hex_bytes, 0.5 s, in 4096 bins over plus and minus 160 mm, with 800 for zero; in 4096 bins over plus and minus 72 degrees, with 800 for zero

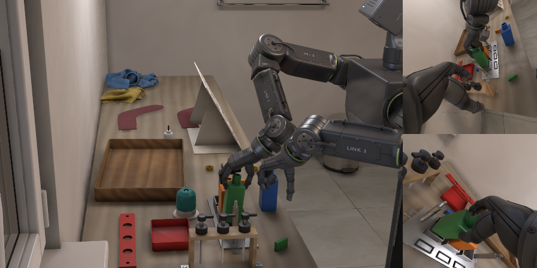R 107 682 1431, -12 98 14, -99 -11 -10, 42, tips 12 12 104, 19 67 105, 5 67 105, -8 36 47, -18 35 43. L 192 601 1236, 0 100 0, 66 0 -75, 63, tips 13 -1 105, 20 -76 106, 6 -77 106, -8 -33 55, -18 -33 50. Base. Camera 835, 1 35 94, 100 -2 0

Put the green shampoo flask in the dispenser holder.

8137FA86C8217ED7F8A84800800800800800800800800800800800800800800800800800800800800800380800800800800800800800800800800800800800800800800800800
